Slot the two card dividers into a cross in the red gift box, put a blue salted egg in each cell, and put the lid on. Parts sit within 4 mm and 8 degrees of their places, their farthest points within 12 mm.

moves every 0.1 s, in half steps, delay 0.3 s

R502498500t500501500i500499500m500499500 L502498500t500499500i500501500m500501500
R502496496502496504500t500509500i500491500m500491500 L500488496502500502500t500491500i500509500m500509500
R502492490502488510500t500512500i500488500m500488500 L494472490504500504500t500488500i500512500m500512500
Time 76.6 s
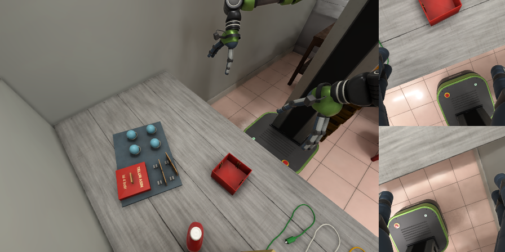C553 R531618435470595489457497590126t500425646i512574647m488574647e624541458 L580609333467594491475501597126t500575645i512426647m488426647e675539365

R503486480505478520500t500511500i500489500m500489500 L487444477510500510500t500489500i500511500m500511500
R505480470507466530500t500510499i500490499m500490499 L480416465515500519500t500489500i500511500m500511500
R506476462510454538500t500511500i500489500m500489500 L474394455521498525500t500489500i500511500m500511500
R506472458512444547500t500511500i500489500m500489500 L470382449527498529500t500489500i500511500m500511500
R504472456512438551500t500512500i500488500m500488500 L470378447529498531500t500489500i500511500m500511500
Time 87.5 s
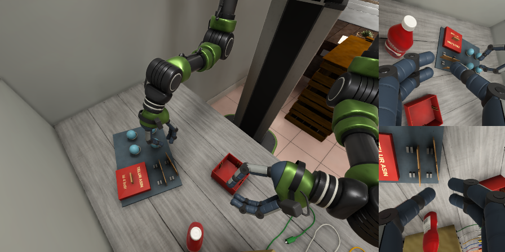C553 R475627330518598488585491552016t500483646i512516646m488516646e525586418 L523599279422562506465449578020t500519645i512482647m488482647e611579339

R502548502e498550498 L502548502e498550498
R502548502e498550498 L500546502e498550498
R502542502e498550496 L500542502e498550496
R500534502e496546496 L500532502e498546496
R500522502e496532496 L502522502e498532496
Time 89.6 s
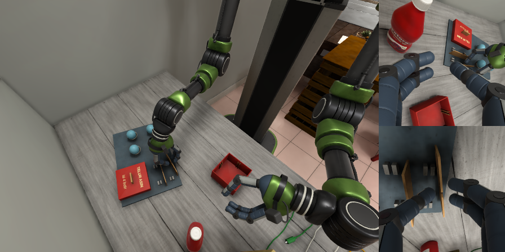C553 R477660327521597488584488553016t500483646i512516646m488516646e524605417 L523616279422562506465449578020t500519645i512482647m488482647e611599339

hold
hold
Rt500504500i500497500m500497500
Rt500505500i500496500m500496500
Rt500505500
Rt500505500i500496500m500496500
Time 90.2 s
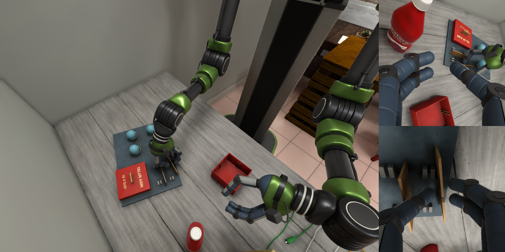C553 R477662327521597488584488553016t500483646i512516646m488516646e524605417 L523616279422562506465449578020t500519645i512482647m488482647e611599339

Rt500505500i500496500m500496500
Rt500505500i500496500m500496500
Rt500505500i500496500m500496500
Rt500501500i500496500m500496500
Rt500504498i500497499m500497499
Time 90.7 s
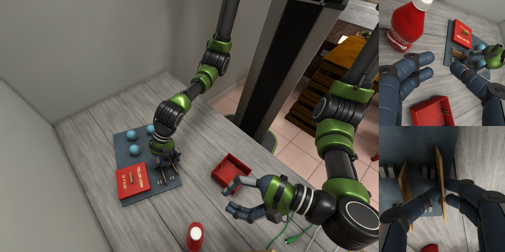C553 R477662327521597488584488553003t500491646i512511646m488511646e525605417 L523616279422562506465449578020t500519645i512482647m488482647e611599339

Rt500513493i500491496m500491496
Rt500521488i500486493m500486493
Rt500522487i500484492m500484492
R502496500i500483492m500484492
R502482500
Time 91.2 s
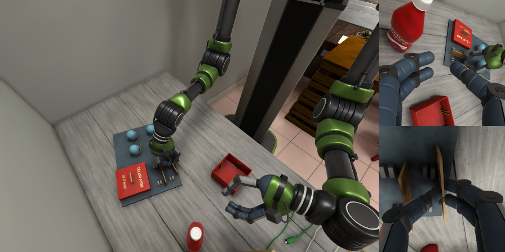C553 R477662327521597488584488553000t500493645i512508646m488508646e525605417 L523616279422562506465449578020t500519645i512482647m488482647e611599339

R504464500
R522442497500496500500
R544428494498494500500
R577428487498490500500
R599436482498488500500
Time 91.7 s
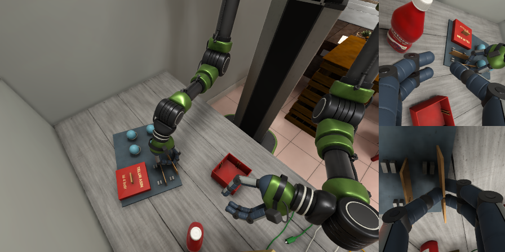C553 R477658326521597488584488553000t500494644i512508646m488508646e525605417 L523616279422562506465449578020t500519645i512482647m488482647e611599339

R615450479500484498500
R621462477498484498500
R625474477498484498500
R627480478498484498500
R627486476498484498500
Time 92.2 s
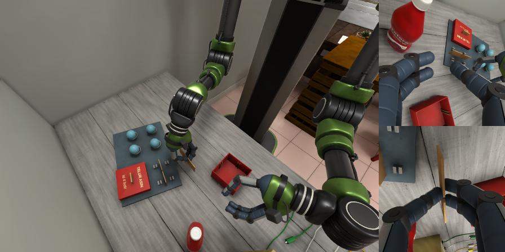C553 R496645323522597489579489561000t500494644i512508646m488508646e529606419 L523616279422562506465449578020t500519645i512482647m488482647e611599339

R625492475498484498500
R619502477498486498500
R609510481498488498500
R583518486498492500500
R554520490500494500500
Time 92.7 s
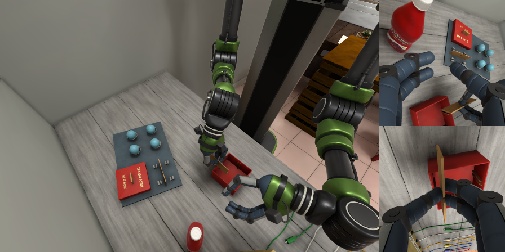C553 R523642318524597490571490570000t500494644i512508646m488508646e534606419 L523616279422562506465449578020t500519645i512482647m488482647e611599339

R524516495
R510508500500498498500
R502502502
Rt500520489i500483491m500484492
L500498502
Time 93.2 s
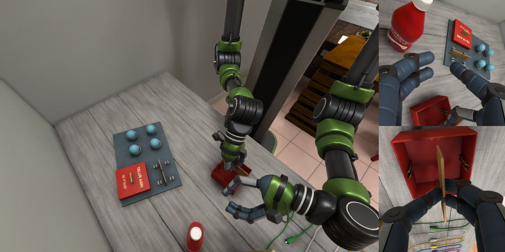C553 R537645315524597491567490573000t500494644i512508646m488508646e537606418 L523616279422562506465449578020t500519645i512482647m488482647e611599339

hold
hold
R498498502
hold
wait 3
R498502502
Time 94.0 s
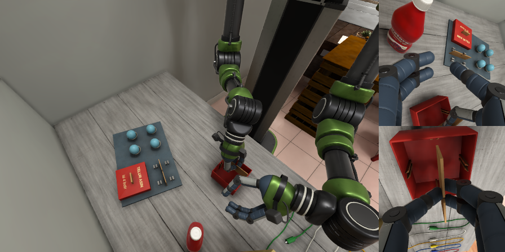C553 R537645315525596491567489573000t500494644i512508646m488508646e537606418 L523616279422562506465449578020t500519645i512482647m488482647e611599339

R498508502500500498500
R498512502
R498512502
R500512502
R500512502
R498510504
R496506506
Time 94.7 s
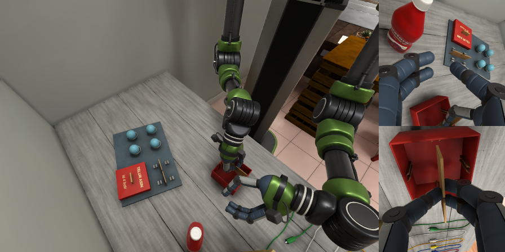C553 R537647315526596491567489573000t500494644i512508646m488508646e537606418 L523616279422562506465449578020t500519645i512482647m488482647e611599339

R496504506
R500504502504498502500
R502508500506498504500
R504510498506500506500
R502512500
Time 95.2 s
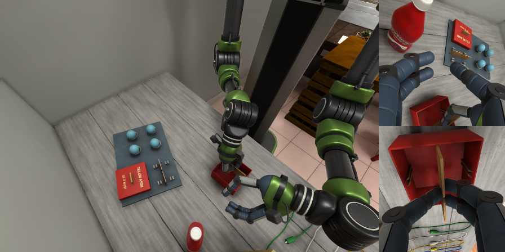C553 R536649316526596491567489573000t500494644i512508646m488508646e537606419 L523616279422562506465449578020t500519645i512482647m488482647e611599339

R502512500
R500512502t500519490i500483491m500483491
R500514502
R500514504
R500514502
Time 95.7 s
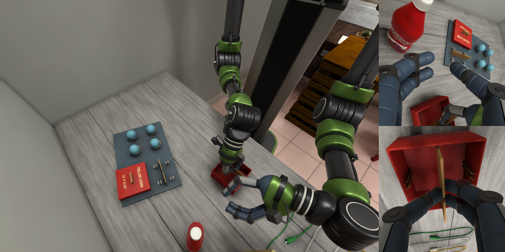C553 R537651315523597494567488573000t500494644i512508646m488508646e537606417 L523616279422562506465449578020t500519645i512482647m488482647e611599339

R500512502
R500512502
R500512502
R500514502
R500514502
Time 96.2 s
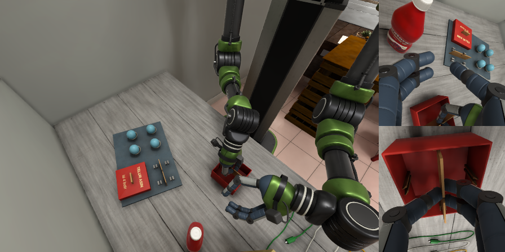C553 R537655316523597494567488573000t500494645i512508646m488508646e537606418 L523616279422562506465449578020t500519645i512482647m488482647e611599339

R502514502
R502512502
R500512502
R500512502
R500514502
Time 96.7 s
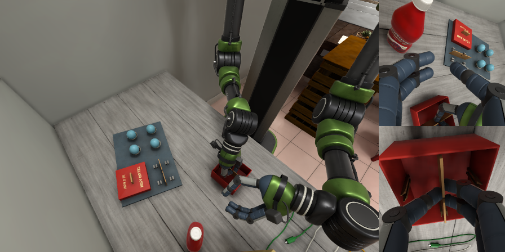C553 R537658316523597494567488573000t500494645i512508646m488508646e537606418 L523616279422562506465449578020t500519645i512482647m488482647e611599339

R500514500
R500514502
R500512502
R500512502
R500512500
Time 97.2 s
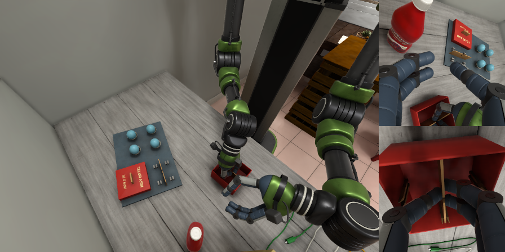C553 R537661316523597494567488573000t500494645i512508646m488508646e537606418 L523616279422562506465449578020t500519645i512482647m488482647e611599339

R500512500
R500512502
R500498502
hold
hold
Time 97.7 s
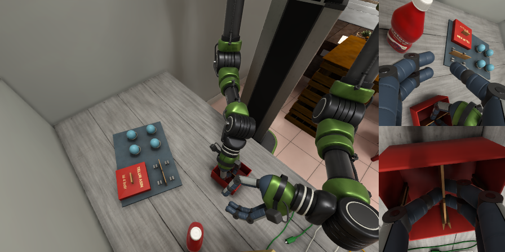C553 R537663315523597494567489573000t500494644i512508646m488508646e537606418 L523616279422562506465449578020t500519645i512482647m488482647e611599339

hold
hold
hold
Rt500510496i500491496m500491496
R500496502t500501500i500499500m500499500
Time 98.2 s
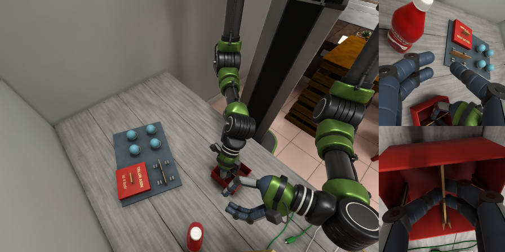C553 R537663315523597494567488573000t500494644i512508646m488508645e537606418 L523616279422562506465449578020t500519645i512482647m488482647e611599339

Rt500499500i500501500m500502500
R502496502t500497500i500502500m500503500
R502494502t500497499i500503499m500503499
R502492502t500490500i500508500m500508500
R500480502t500490500m500506500
R498466502i500505501m500505501
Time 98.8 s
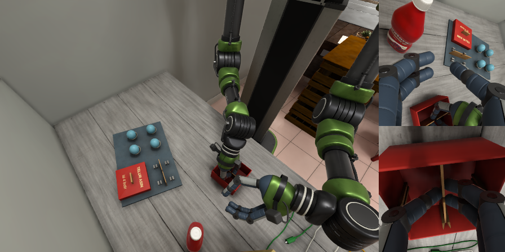C553 R537663315523597494567488573001t500492645i512510646m488510646e537606418 L523616279422562506465449578020t500519645i512482647m488482647e611599339

R484446503500502500500
R466434504500506500500i500501500
R436434507500512500500
R409442510500516502500m500501500
R389456513500520502500
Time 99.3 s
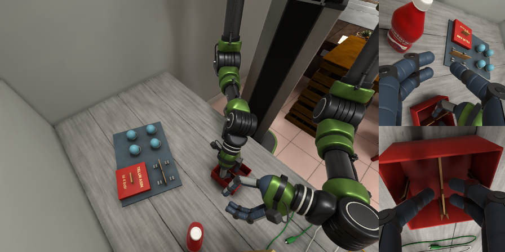C553 R536658316523597494567489573019t500481645i512517646m488517646e537606418 L523616279422562506465449578020t500519645i512482647m488482647e611599339

R379464515500522502500
R377474515500524500500
R375480515502524502500
R375486515502524502500
R375490515500524502500
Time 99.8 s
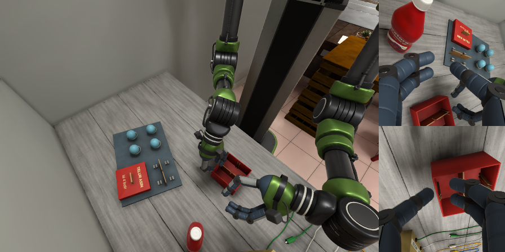C553 R517646317521597491576489564020t500481645i512518646m488518646e534606417 L523616279422562506465449578020t500519645i512482647m488482647e611599339

R375494513500524502500
R377498513500522502500
R383504511500518502500
R395510509500516502500
R422518507500512502500
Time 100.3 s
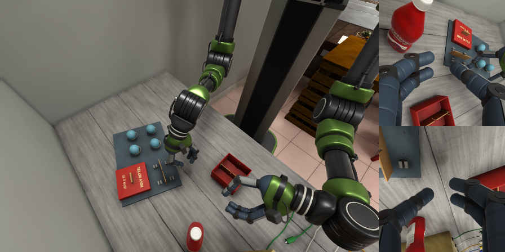C553 R490643319519597488586489550020t500481645i512518646m488518646e527604413 L523616279422562506465449578020t500519645i512482647m488482647e611599339

R450520504500508502500
R476514501
hold
hold
R500500502
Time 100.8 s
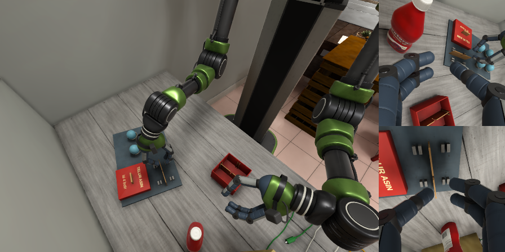C553 R469646320517598486591489540020t500481645i512518646m488518646e519602409 L523616279422562506465449578020t500519645i512482647m488482647e611599339

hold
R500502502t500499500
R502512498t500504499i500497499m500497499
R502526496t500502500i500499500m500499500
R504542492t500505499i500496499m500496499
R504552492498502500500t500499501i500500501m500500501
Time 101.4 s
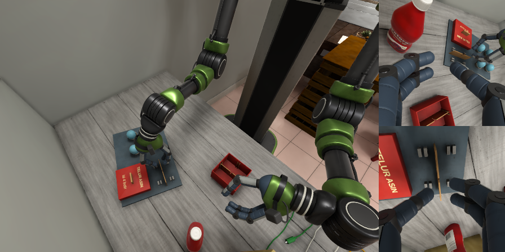C553 R467647320517598486591490539020t500481645i512518646m488518646e519602408 L523616279422562506465449578020t500519645i512482647m488482647e611599339

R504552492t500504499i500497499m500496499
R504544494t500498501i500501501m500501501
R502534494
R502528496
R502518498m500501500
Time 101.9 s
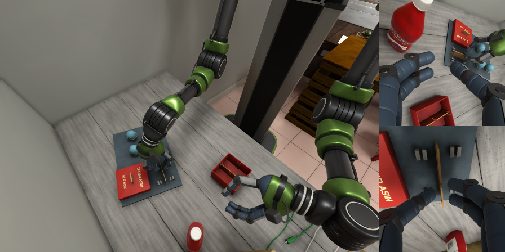C553 R468656318517597486592490539014t500484645i512515646m488515646e519601408 L523616279422562506465449578020t500519645i512482647m488482647e611599339

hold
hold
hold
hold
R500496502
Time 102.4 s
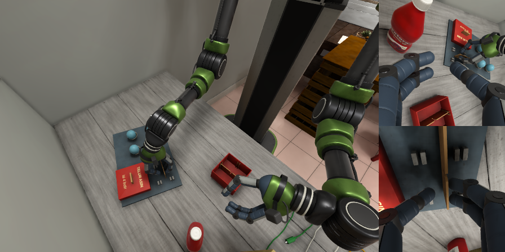C553 R468662317517597485592490539017t500483645i512516647m488516647e519601407 L523616279422562506465449578020t500519645i512482647m488482647e611599339

hold
R500494502
R500494502
R500492502
R500482504
R498470508
R497450514
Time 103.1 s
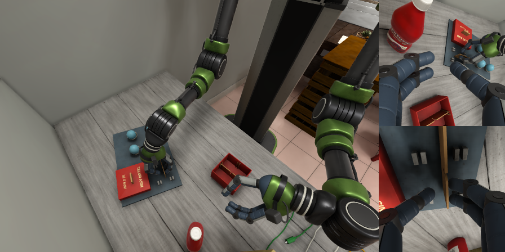C553 R468661317517597485592490539017t500483645i512516647m488516647e519601407 L523616279422562506465449578020t500519645i512482647m488482647e611599339

R495438524502500500500
R492434536502500498500
R490440546
R490462544502500498500
R493484534
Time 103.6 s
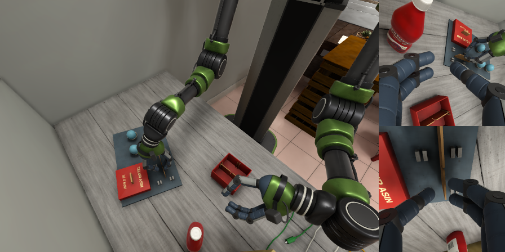C553 R468654319517597485592490539017t500482645i512516647m488516647e519602409 L523616279422562506465449578020t500519645i512482647m488482647e611599339

R497498520
hold
hold
hold
R502514500
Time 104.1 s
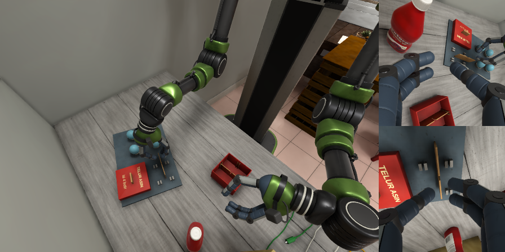C553 R466647327518598486592489538017t500482645i512516647m488516647e520603412 L523616279422562506465449578020t500519645i512482647m488482647e611599339

R504528498
R506546496498500500500
R506554494
R506552492
R504544492498500500500
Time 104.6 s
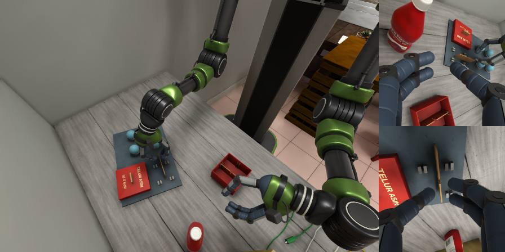C553 R466650327518598487592489538017t500482645i512516647m488516647e520603413 L523616279422562506465449578020t500519645i512482647m488482647e611599339

R504536494
R502530496
R502518498
hold
hold
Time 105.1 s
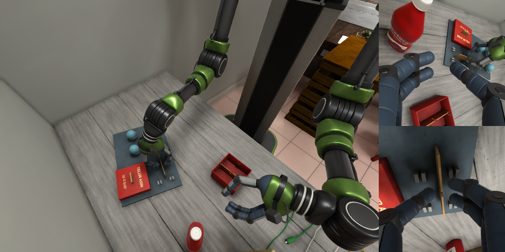C553 R467660325518597486592489539017t500482645i512516647m488516647e521603413 L523616279422562506465449578020t500519645i512482647m488482647e611599339

hold
Rt500505500i500495500m500495500
hold
Rt500505500i500495500m500495500
Rt500505500i500494500m500495500
Rt500505500i500495500m500495500
Rt500505500i500494500m500495500
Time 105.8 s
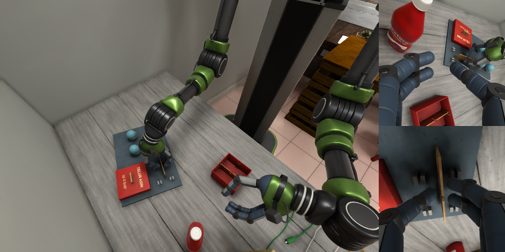C553 R467662325518597485592489539011t500486645i512513647m488513647e521603412 L523616279422562506465449578020t500519645i512482647m488482647e611599339

Rt500505500i500495500m500495500
Rt500505498i500496498m500496498
R502500502t500510495i500492496m500493496
Rt500514492i500489494m500489494
R502490502500500498500
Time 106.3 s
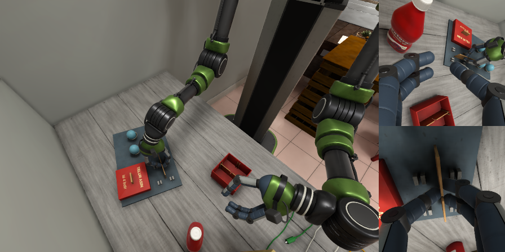C553 R467662325518597485592489539000t500491646i512507648m488508647e520603412 L523616279422562506465449578020t500519645i512482647m488482647e611599339

R500474502t500514493i500488494m500488495
R504454500497500488500
R510438500491502472500
R522430497484502451500
R536430496479502437500
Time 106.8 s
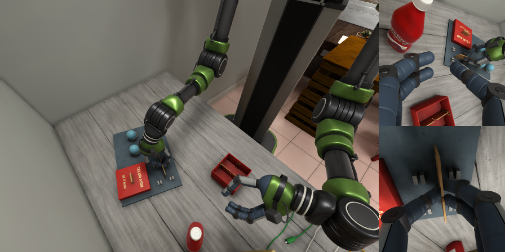C553 R467660325519597485592488539000t500493645i512507647m488507646e520603412 L523616279422562506465449578020t500519645i512482647m488482647e611599339

R548436494477504429500
R554444494477504425500
R558452493477504423500 L504500510502500504500
R562460493475504423500 L511506523506500510500
R564462491475504423500 L518514545511498521500
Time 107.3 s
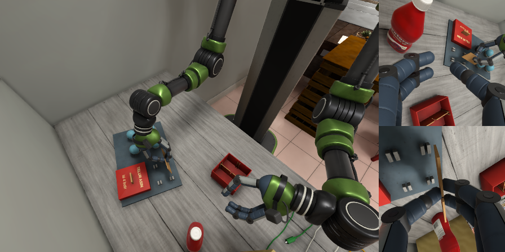C553 R473647324550583475584462540000t500493645i512507646m488507646e515602411 L523616279422562506465449578020t500519645i512482647m488482647e611599339

R566466493475504423500 L523522565516498535500
R568468491475504423500 L526528583524498547500
R575470489475504425500 L524532595528498557500
R575472489477504429500 L516532597529498561500
R575474489479504435500 L504530594529498557500
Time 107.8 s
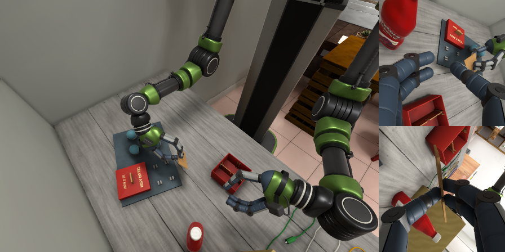C553 R488637322585538463552429547000t500493645i512507646m488507646e511601412 L525618285416553508470441575020t500519645i512482647m488482647e614602346

R564478491484502447500 L493524578524498547500
R552484492488502461500 L482514555517498533500
R534490496493502478500 L479508531509498520500
R518494499
R506498500498500496500 L494500506
